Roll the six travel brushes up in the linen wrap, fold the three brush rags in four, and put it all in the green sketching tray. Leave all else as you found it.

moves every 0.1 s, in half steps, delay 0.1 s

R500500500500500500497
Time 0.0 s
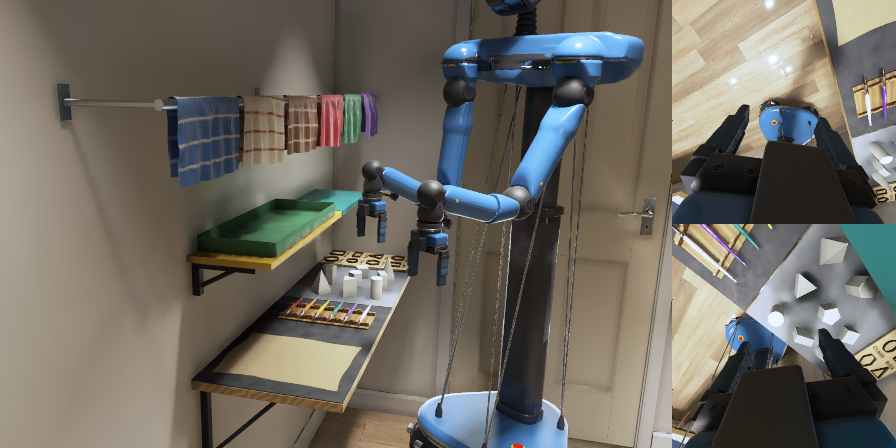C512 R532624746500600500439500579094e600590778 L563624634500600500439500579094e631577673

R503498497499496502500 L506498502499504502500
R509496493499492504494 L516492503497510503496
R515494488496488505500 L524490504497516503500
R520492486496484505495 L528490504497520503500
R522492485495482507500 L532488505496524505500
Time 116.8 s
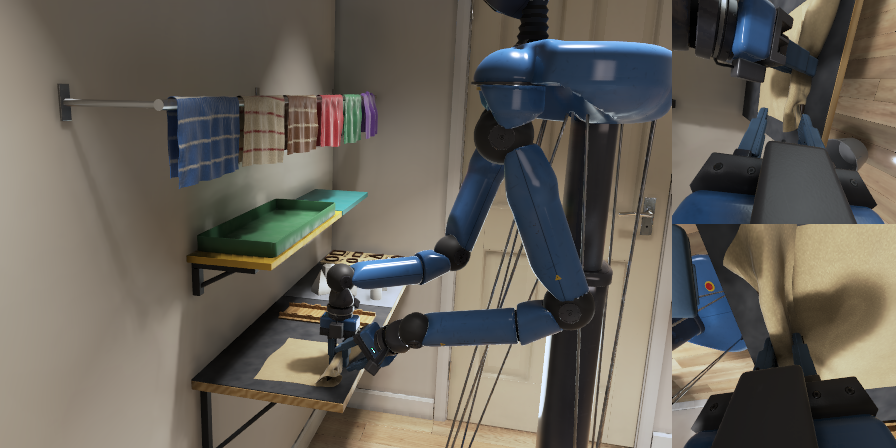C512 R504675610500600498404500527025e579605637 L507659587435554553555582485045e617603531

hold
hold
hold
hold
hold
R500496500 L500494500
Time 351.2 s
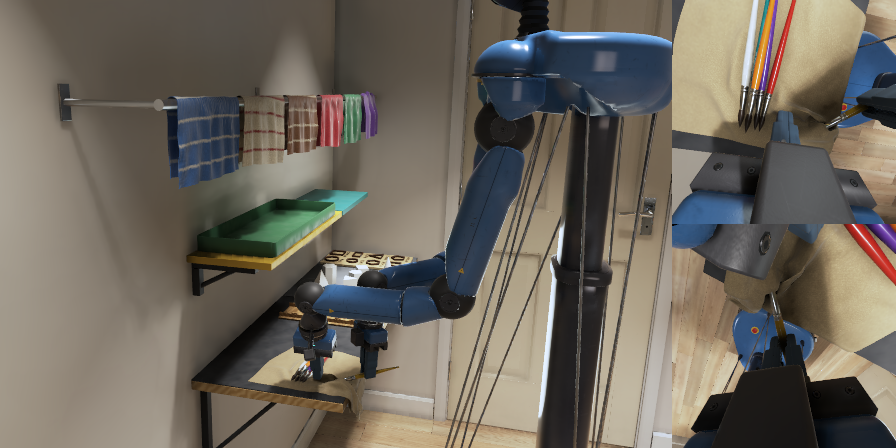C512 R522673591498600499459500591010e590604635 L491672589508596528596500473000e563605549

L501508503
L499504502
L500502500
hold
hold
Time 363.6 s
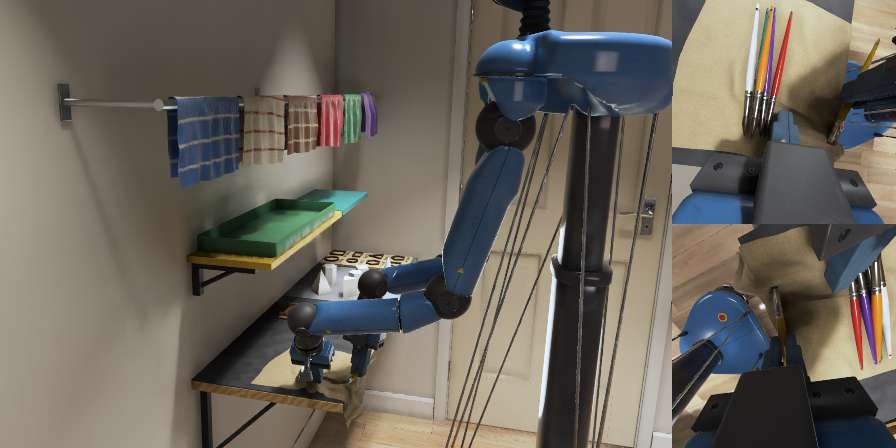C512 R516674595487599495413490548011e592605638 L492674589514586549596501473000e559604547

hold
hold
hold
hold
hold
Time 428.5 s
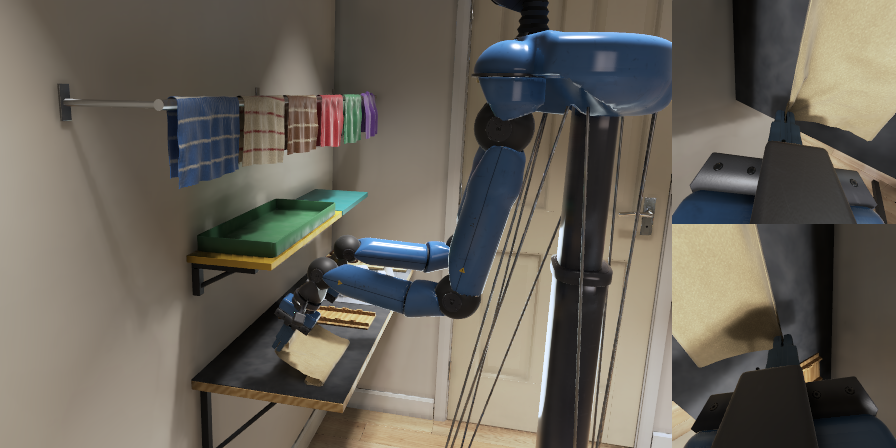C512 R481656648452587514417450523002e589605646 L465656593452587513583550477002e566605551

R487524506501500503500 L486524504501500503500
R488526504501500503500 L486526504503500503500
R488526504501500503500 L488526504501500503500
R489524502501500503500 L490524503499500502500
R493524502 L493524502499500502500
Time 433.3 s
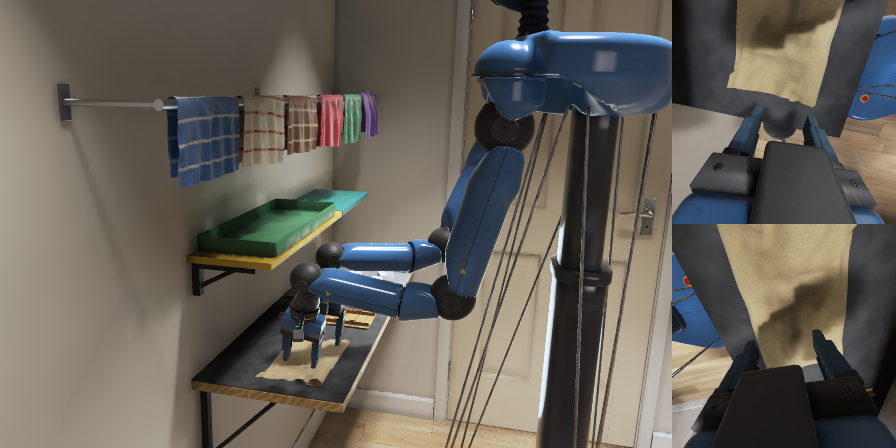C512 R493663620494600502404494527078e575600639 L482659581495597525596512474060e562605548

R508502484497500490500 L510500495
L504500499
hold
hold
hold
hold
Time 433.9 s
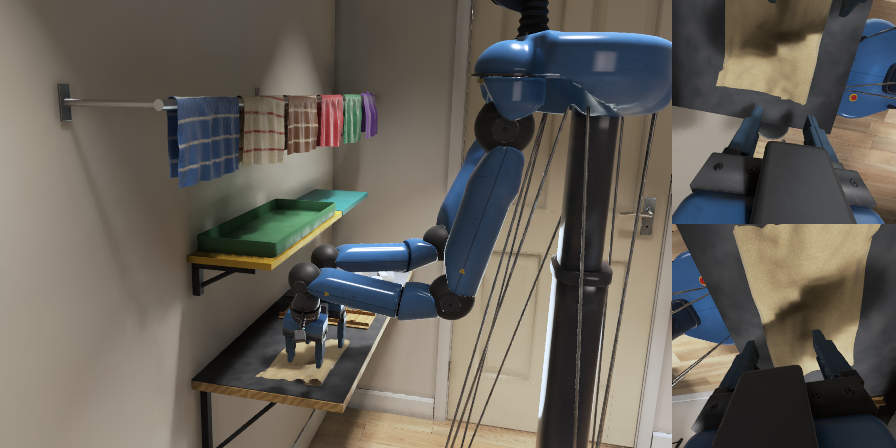C512 R495664617500600501404500527078e571598637 L484659580500597525596507474060e562605548

hold
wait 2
R500508500
R503516499497500501500
R501522498
R501524498
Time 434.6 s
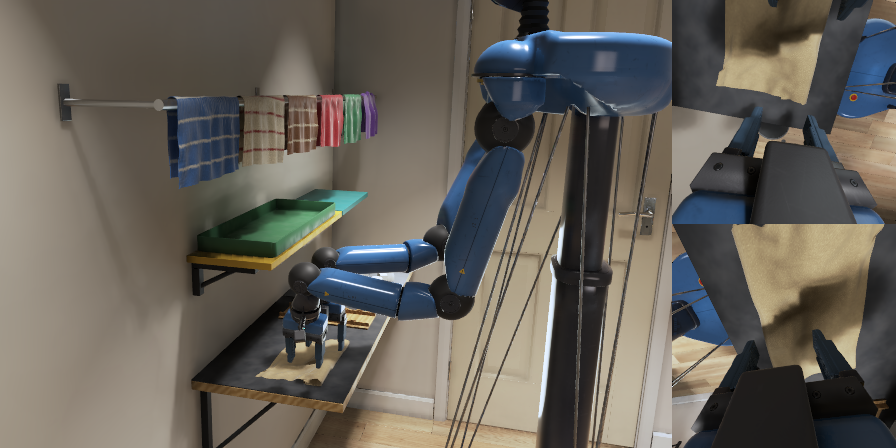C512 R495666617500600500404500527078e572599637 L484659580500597525596507474060e562605548

R501522498
R501522498
R501518498
R500516500
R500514500
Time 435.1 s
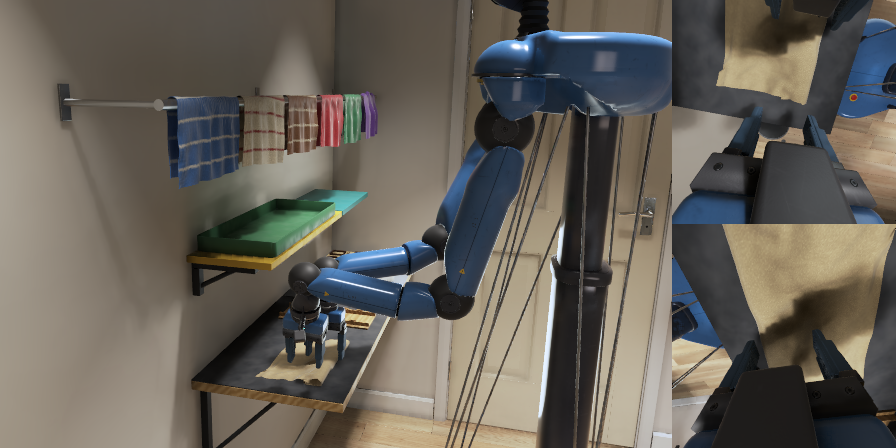C512 R495672616500600500404500527078e571598637 L484659580500597525596507474060e562605548

R502512501
R500510500
R502508501
hold
R500500500
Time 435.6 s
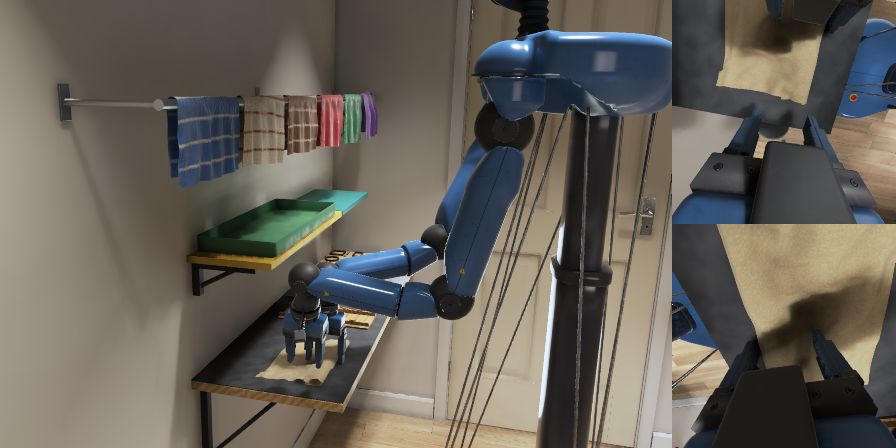C512 R495675616500600500404500527078e570598637 L484659580500597525596507474060e562605548

hold
hold
R500500500500502500496
hold
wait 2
R500498500500500500496
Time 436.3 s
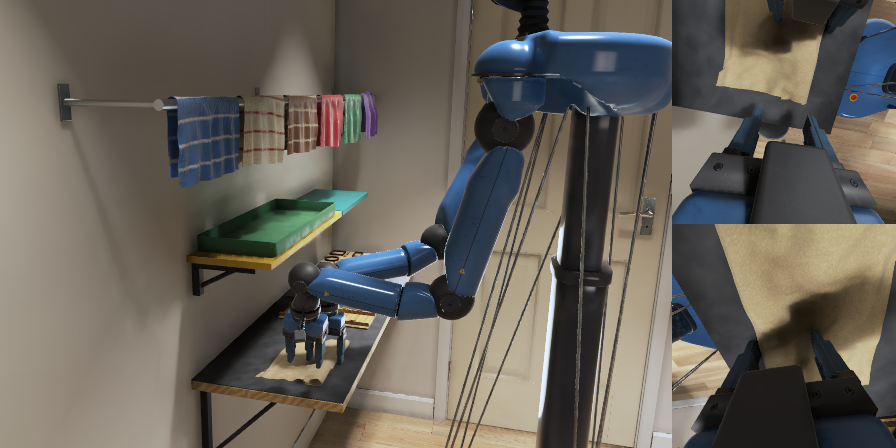C512 R495675616500600500404500527074e570598637 L484659580500597525596507474060e562605548

hold
R500500500500500500496
hold
R500500500500500500496
hold
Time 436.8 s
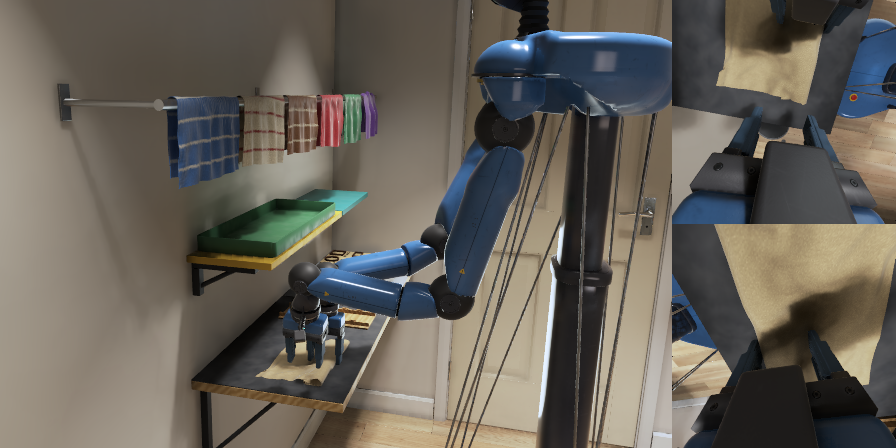C512 R495675616500600500404500527062e570598637 L484659580500597525596507474060e562605548

R500498500500500500496
hold
R500500500500500500496
hold
R500500500500500500496
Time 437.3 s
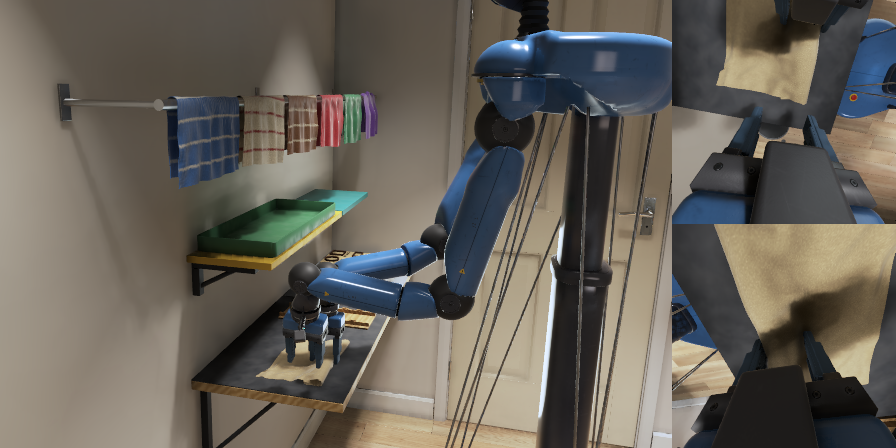C512 R495675616500600500404500527054e570598637 L484659580500597525596507474060e562605548

hold
R500498500500500500496
hold
R502500501500500500496
hold
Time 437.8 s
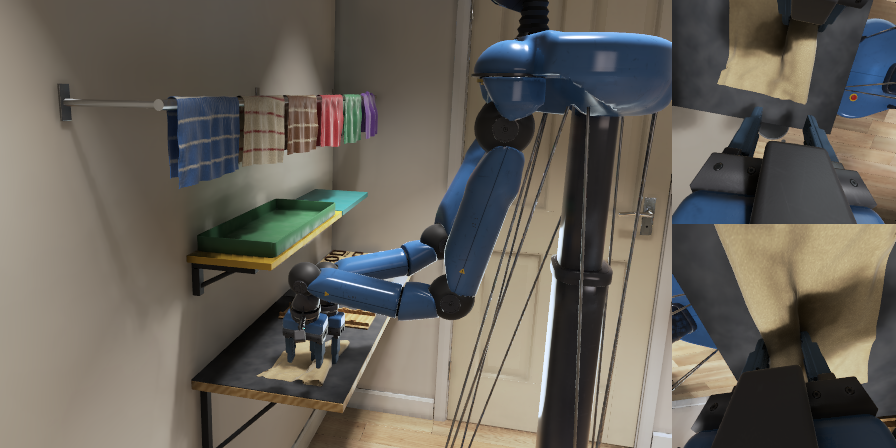C512 R495675616500600500404500527045e570598637 L484659580500597525596507474060e562605548

R500500500500500500496
hold
hold
hold
hold
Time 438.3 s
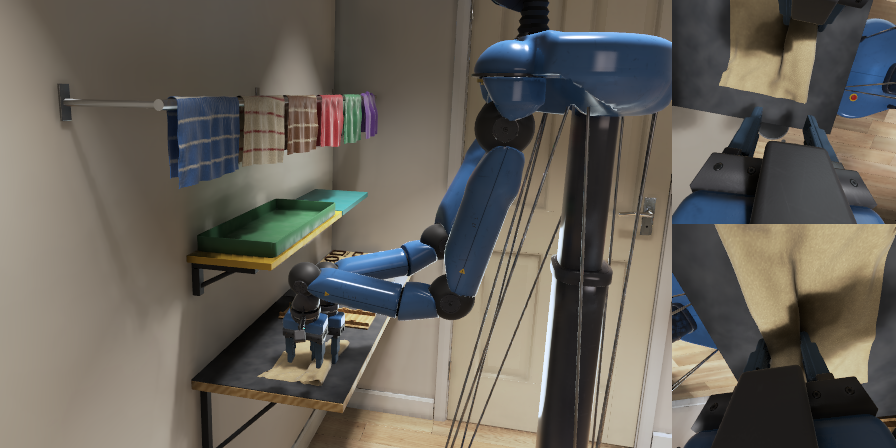C512 R495675616500600500404500527045e570598637 L484659580500597525596507474060e562605548

hold
hold
hold
hold
R503498499501498504500
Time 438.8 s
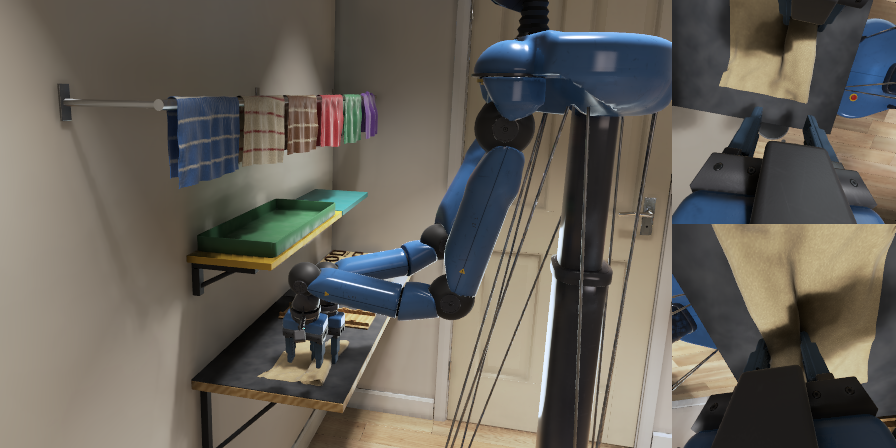C512 R495675616500600500404500527044e570598637 L484659580500597525596507474060e562605548

R503494499502498511500
R502494501504500514500
R502492501505500515496
R501492498505500517500
R501492498505500517500
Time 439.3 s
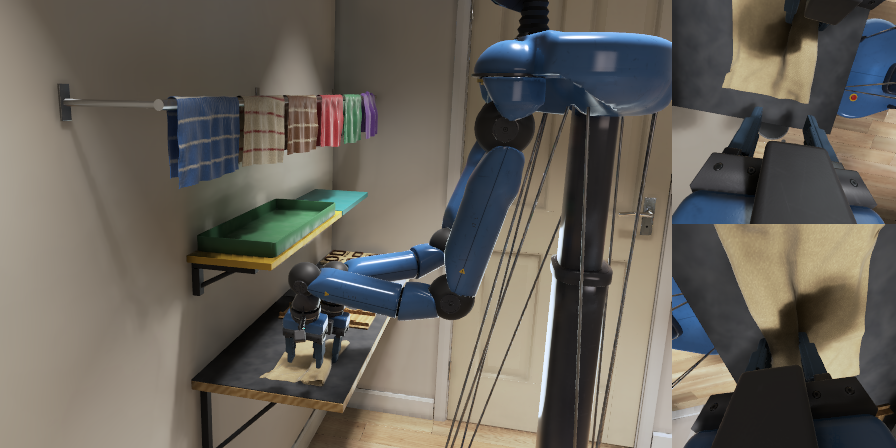C512 R495674616489599503404488526041e576601638 L484659580500597525596507474060e562605548

R503492499505500517496
R502492501506500519500
R504492501505500521496
R504490499505500523500
R505490498506500524496
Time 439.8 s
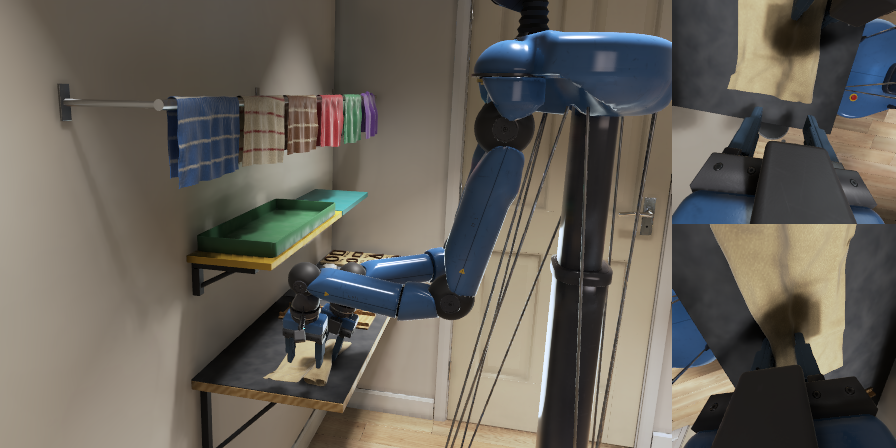C512 R496672616471595508408470525031e586604639 L484659580500597525596507474060e562605548

R503490497506500524500
R503492499505500521496
R504492499506500519500
R504494499505500517496
R502496501502500511500
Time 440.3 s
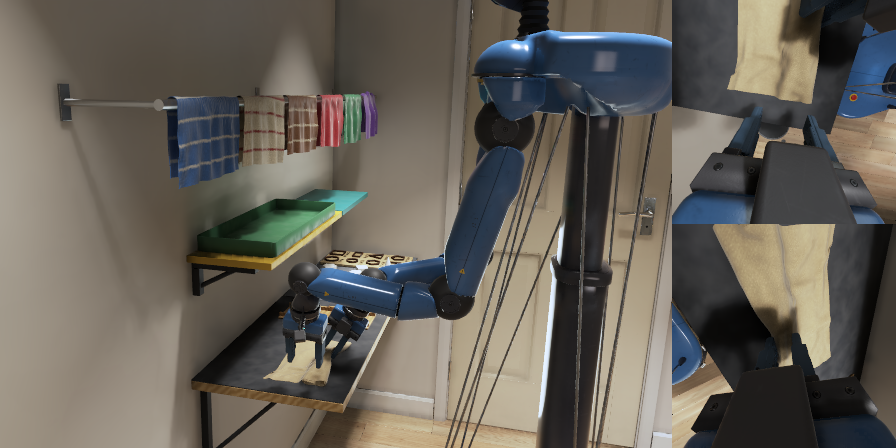C512 R497669616452587513416450523019e596606642 L484659580500597525596507474060e562605548

R500496500502500505496
hold
R500500500500500500496
hold
R502500501500500500497
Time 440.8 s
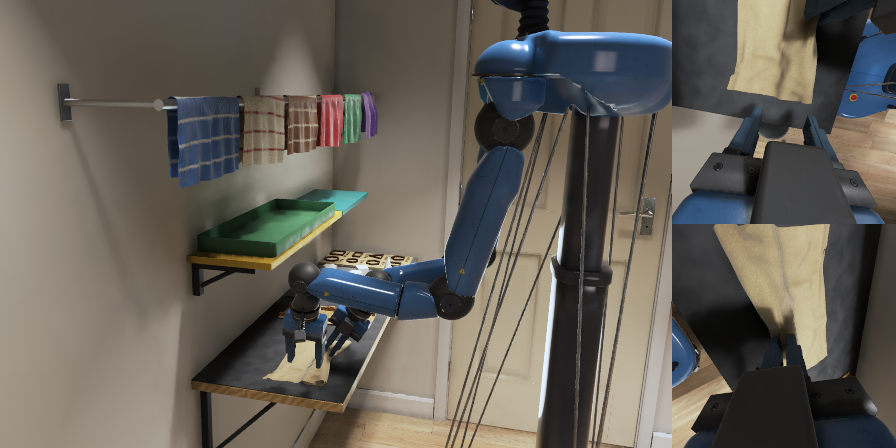C512 R497669616449585514418447523011e598606642 L484659580500597525596507474060e562605548

hold
R500500500500500500497
hold
R500500500500500500497
hold
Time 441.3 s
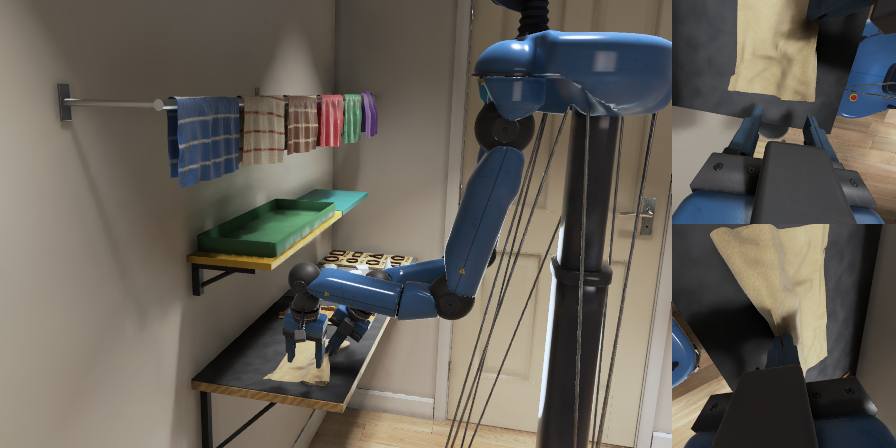C512 R497669616449585514418447523002e598606642 L484659580500597525596507474060e562605548

hold
R500498500500500500506
hold
hold
R500496500499498502500
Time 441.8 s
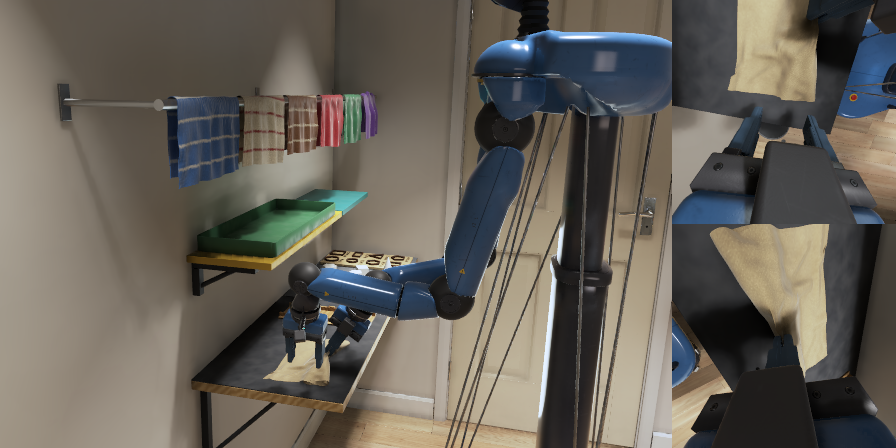C512 R497669616449585514418447523002e598606642 L484659580500597525596507474060e562605548

R502492501498498506500
R504490499497498508500
R503488499497498508500
R503486499497498508500
R504486499497496508500
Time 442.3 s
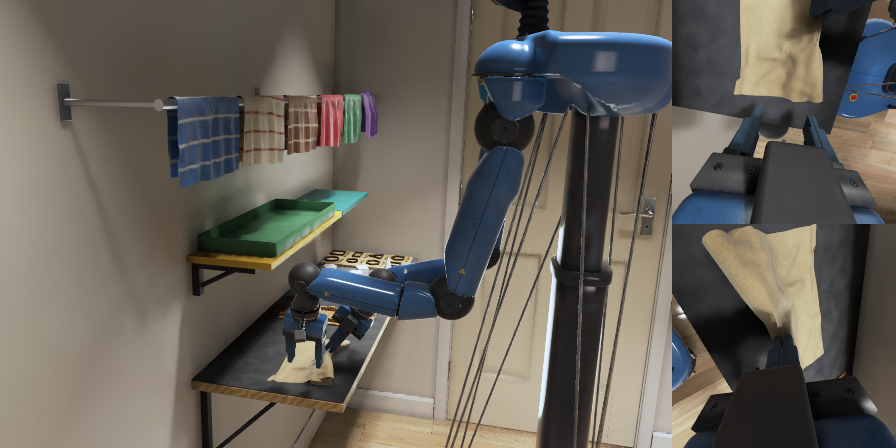C512 R498666616444582511421443522003e601607644 L484659580500597525596507474060e562605548

R503488499499496508500
R503490499499498508500
R503490499498498506500
R503492499499498504500
hold
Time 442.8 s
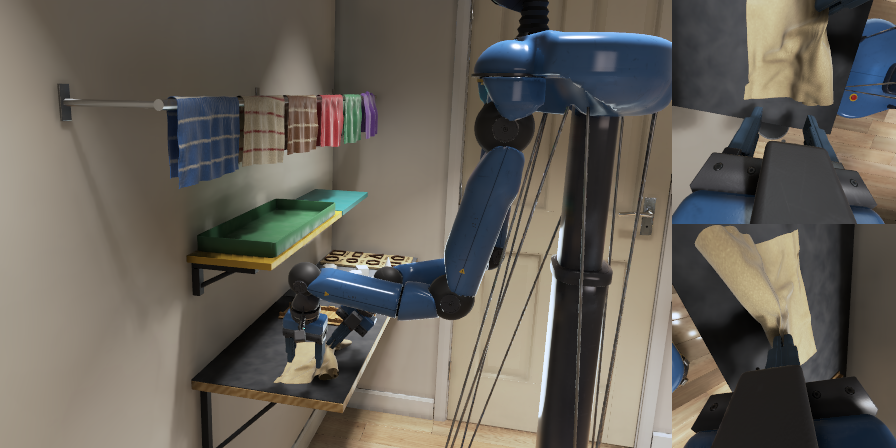C512 R498663615439579508424439521003e605607646 L484659580500597525596507474060e562605548

hold
hold
hold
hold
hold
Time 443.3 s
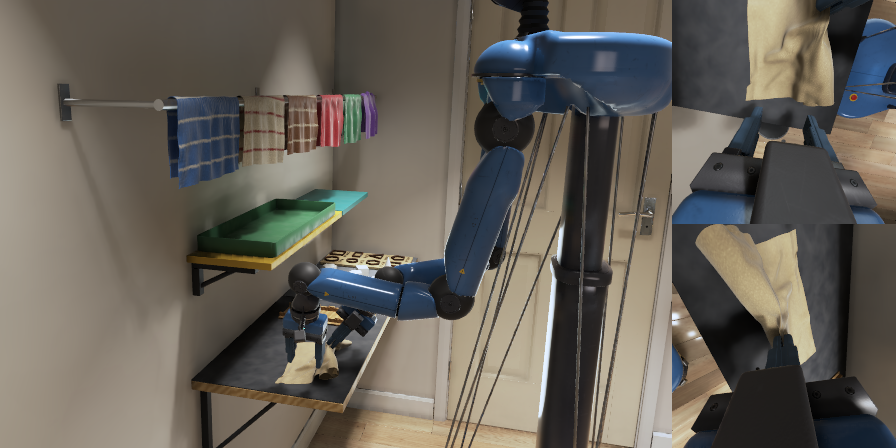C512 R499663615438578508424438521003e606607646 L484659580500597525596507474060e562605548

hold
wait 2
R500496500501500504500 L503494503501500498503
R502494501500498511500 L506488508501500498504
R503494499502498513500 L506484513
R503492499501498515500 L508484513500500500506
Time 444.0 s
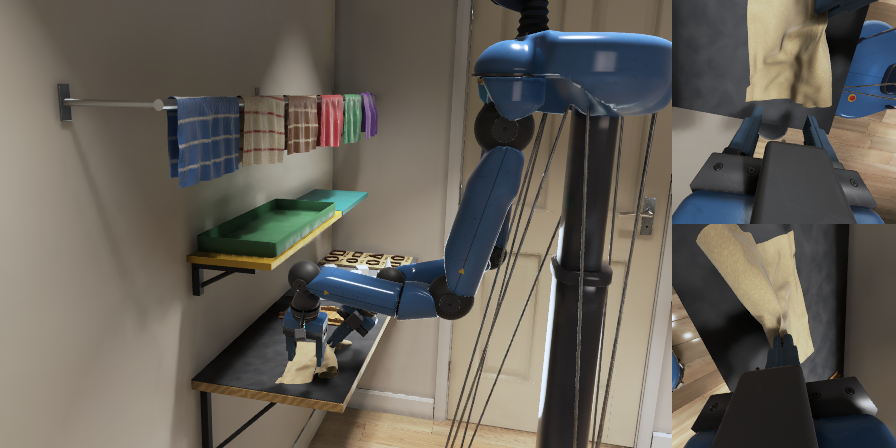C512 R499663615436576508426435520003e607607647 L484658581500597525596506474060e562605548

R502492501500498517500 L509482516501500498500
R503492499502496518500 L508482518
R503492499501496520500 L508482518503502499500
R504492499501498520500 L508486518503502499504
R502492501502498518500 L508488518501500498500
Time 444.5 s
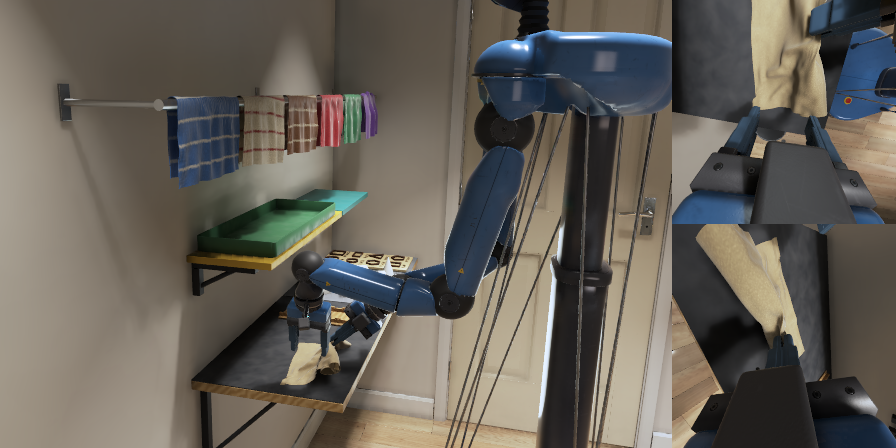C512 R499661615424565507437424517003e612607649 L486653585501597526596506473066e562605548

R502492501502498518500 L510492519501500498500
R504492499504496518500 L510496520501500498500
R504492499504496518500 L512498521501500498500
R503494499503498520500 L511500523501500496500
R503494499503498520500 L513500524501500496504
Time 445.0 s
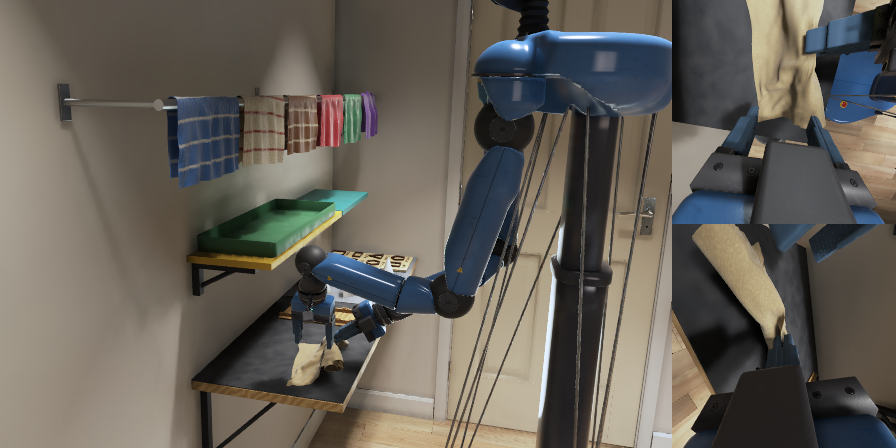C512 R500659615414550507451414514003e616607652 L489651591503596526596504473070e562605550

R503492499503498520500 L513500524499500496500
R502492501505498521500 L513500524499500496505
R503494499504498518500 L512498521
R504494499503496516500 L510498519501500498506
R504494499504498514500 L509500516
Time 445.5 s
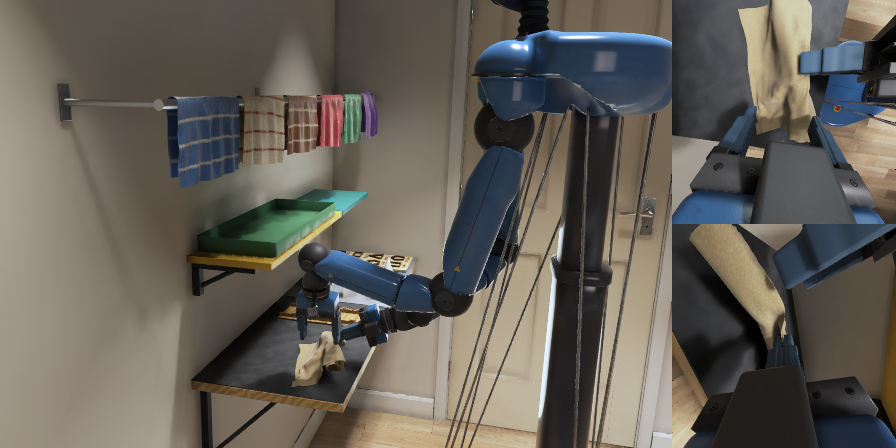C512 R501657615406533506468406509002e616607653 L492651597506596526596501473075e562605551

R503496499502498511500 L506500513501500498500
L502500507
hold
L500498500
R500498500
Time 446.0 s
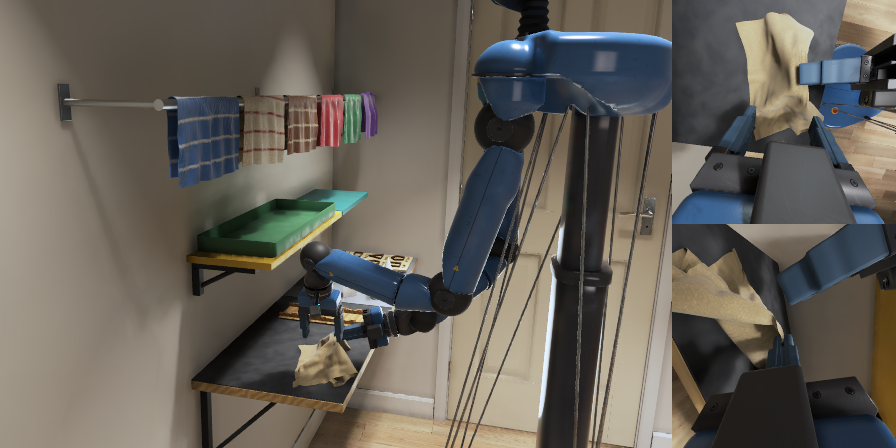C512 R501657615403525505475403507002e617606653 L494651600508596527596500473076e562604552

hold
hold
hold
hold
hold
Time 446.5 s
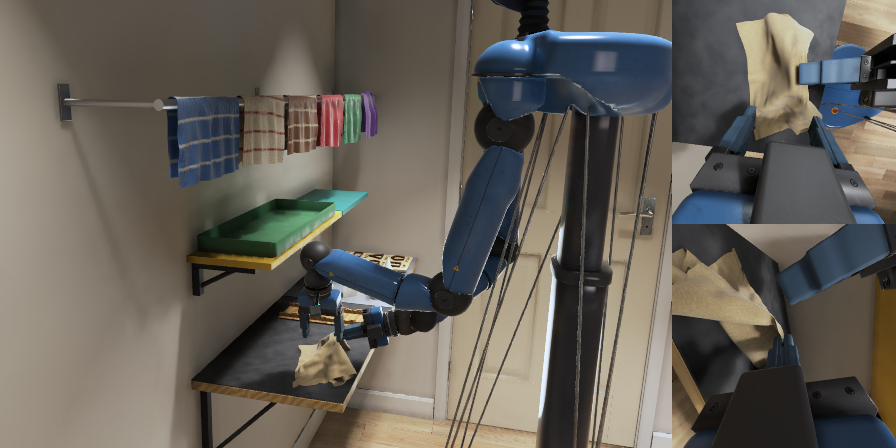C512 R501657615403525505475403507002e617606653 L494651600508596527596500473076e562604552

hold
R500500500 L500500500500500500494
R495502502499502496500 L498500493
R490502503499504491500 L496498488501500503489
R489502502500504489500 L495496483503500503500
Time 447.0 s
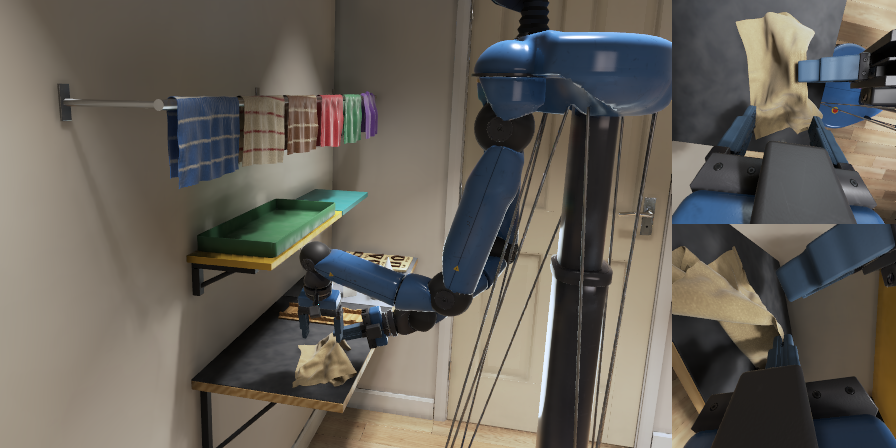C512 R500657615404528506473404508002e616607653 L493651599507596527596500473076e562604552

R487502502500502489500 L494496481503500503492
R484504503498504487500 L495498479502500505500
R483506505497504484500 L493498478502500505495
R483504505497504484500 L492498476502500505500
R484504503496504486500 L492498476502500505494
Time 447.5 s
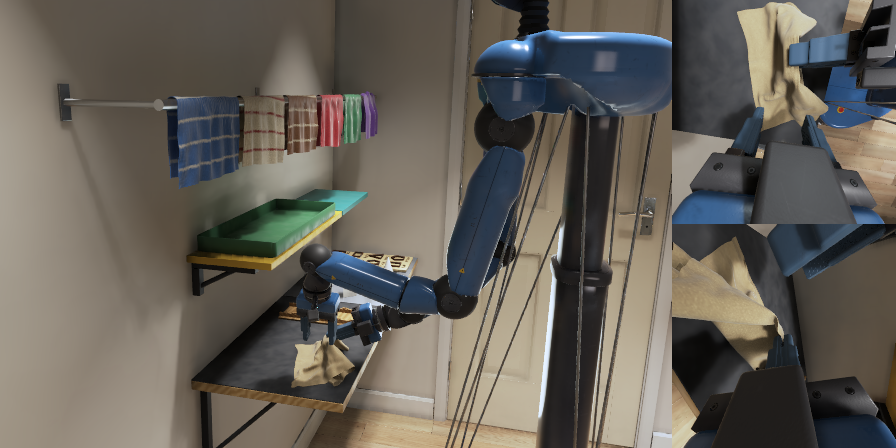C512 R496658616409540509461408511002e614607651 L491650593503595530596505473056e564605549

R486506504497504484500 L494498476503500503500
R486506504499504485500 L494498476503500503497
R487506502499504485500 L494500476502500505500
R487510502498504482500 L492502474502500505497
R487512502496502482500 L492504474503500503500
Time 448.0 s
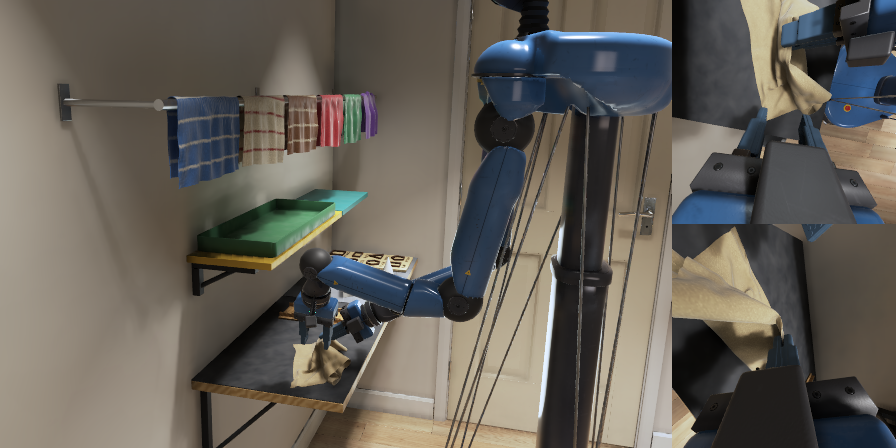C512 R492660617416553511449415514002e609607648 L489650587499595532596510473044e566606547

R487514502497502480500 L491508471505502504497
R487516500499504480500 L493510472502502505500
R489516500498504482500 L493508472502500505497
R490516503498502482500 L492508474502500505500
R490516503497502484500 L495508477503500503497
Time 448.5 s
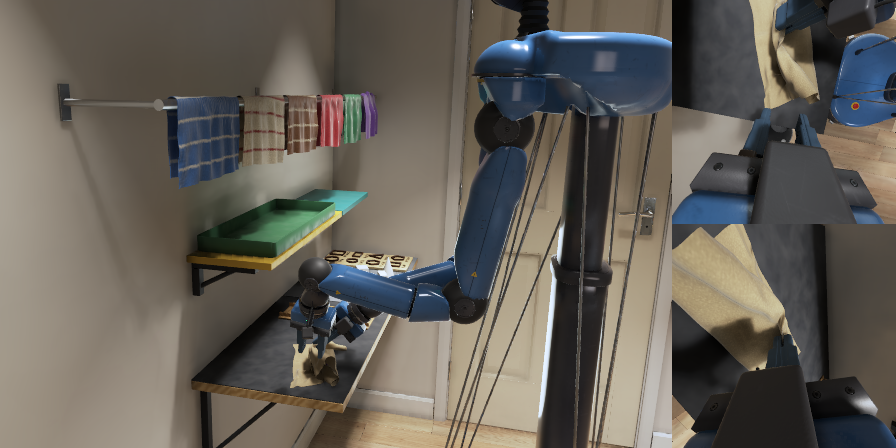C512 R489664617427568511435426518002e602607644 L487652579495593536595515473038e568606545

R492512499498502487500 L495506483
R496508501500502489500 L496504486501500503500
R497504501 L496502492
R500502500
hold
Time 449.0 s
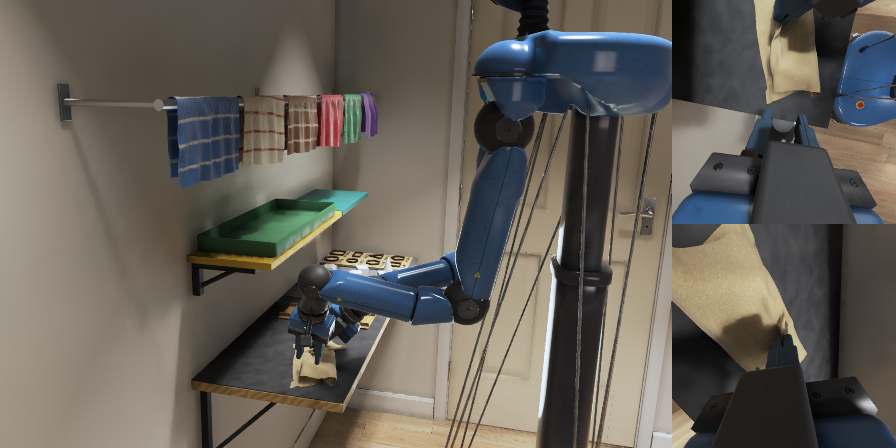C512 R487667617434574512428433520002e597606642 L486654575494593537595517473035e569606544

hold
R500498500500500500518
hold
R500500500
hold
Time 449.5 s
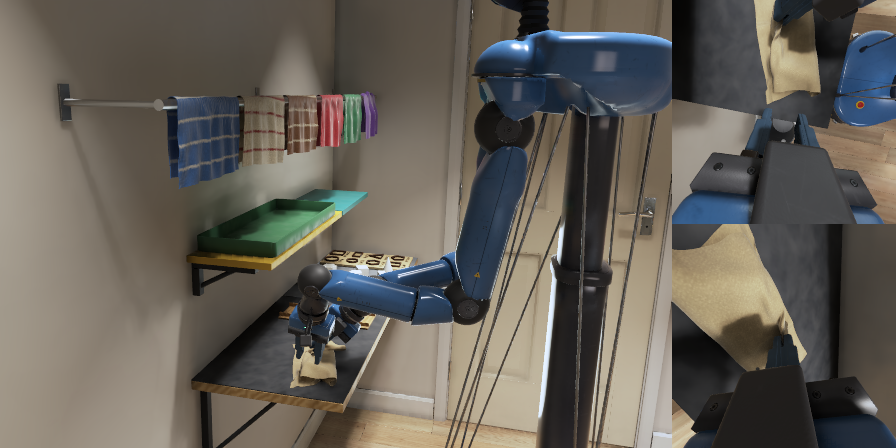C512 R487667617434574512428433520004e597606642 L486654575494593537595517473035e569606544

hold
hold
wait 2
R507494498
R513488498
R518484498
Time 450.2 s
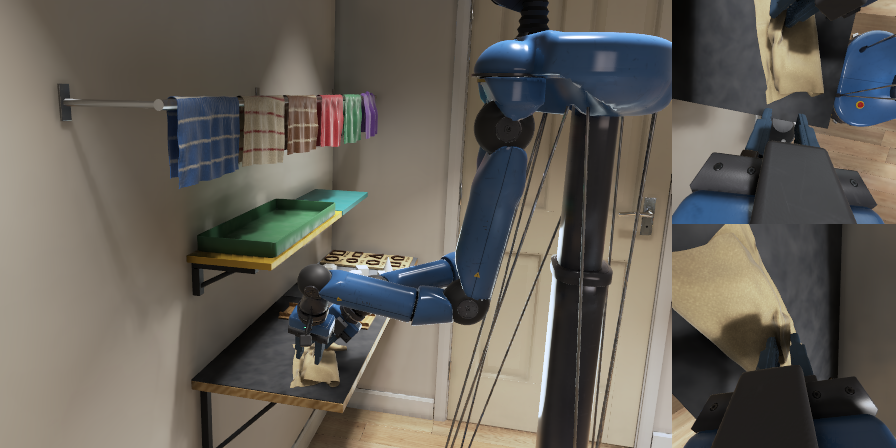C512 R488666617434574512428433520020e598606642 L486654575494593537595517473035e569606544

R518482496
R516480497
R513482500498500499503
R507484509497500497500
R504486518493498495504
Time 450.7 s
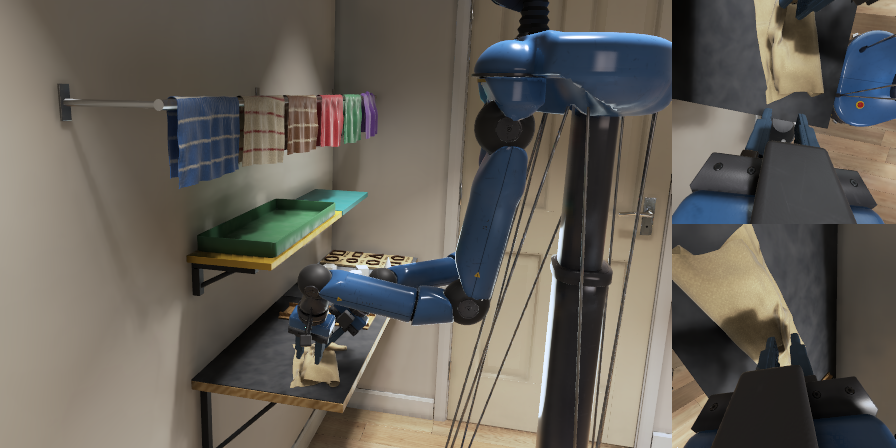C512 R492661617434575511428434520020e602607644 L486654575494593537595517473035e569606544

R504486531488494492500
R508486543483490488504
R510486550479490486500
R510488555478490486500
R509488552479490486500
